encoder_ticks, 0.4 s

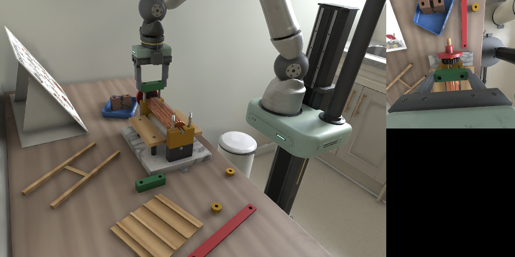R joints 38 24 29 103 -14 57 -93, 515 -129 173, 0 -1 -100, -100 1 0, 75. Torso joints 499. Base. Camera 851 637 506, -48 -72 -50, -86 51 8
2484,2317,2381,3222,1888,2692,991,75,499,0,0,2048

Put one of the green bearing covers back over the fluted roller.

2481,2325,2377,3231,1882,2676,995,65,499,0,0,2048
